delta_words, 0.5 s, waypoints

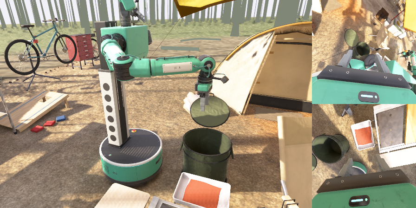R 229 406 888, 4 100 -2, -43 0 -90, 70. L -112 8 1842, 74 62 -26, -1 -37 -93, 70. Camera 1341, -1 40 92, 100 3 0

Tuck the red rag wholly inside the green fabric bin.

R down 129 L left 1 down 129
